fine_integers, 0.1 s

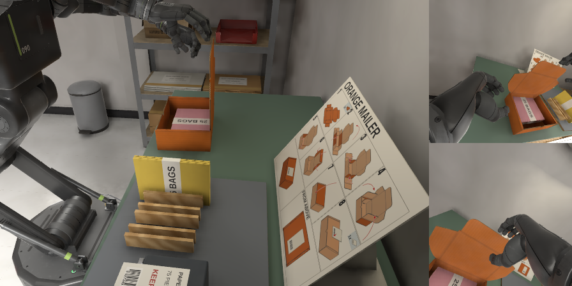R 563 3 1116, 50 3 -86, 86 5 50, 56, tips 15 10 125, 21 80 125, 4 82 125, -13 82 122, -27 82 109. L 485 238 1012, 15 -85 -50, -98 -18 0, 35, tips 15 -21 124, 21 -72 125, 4 -72 125, -12 -73 122, -28 -75 109. Base. Camera 703 -861 1370, -8 82 -56, 99 10 1
56300,280,111578,18770,19809,5376,5587,1542,1018,12451,2116,8050,12525,433,8160,12545,-1253,8178,12159,-2699,8232,10946,48497,23833,101247,17436,-14587,10100,3549,1477,-2150,12447,2132,-7166,12511,377,-7232,12520,-1234,-7262,12179,-2753,-7468,10948,0,0,0

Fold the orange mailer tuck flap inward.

59751,426,112412,18652,19661,5589,4886,1543,1406,12450,2117,7784,12525,432,7818,12543,-1253,7838,12159,-2703,8041,10929,48560,23853,101255,17438,-14583,10103,3611,1490,-2197,12449,2131,-7171,12509,380,-7158,12513,-1231,-7267,12175,-2762,-7406,10950,3,18,-2
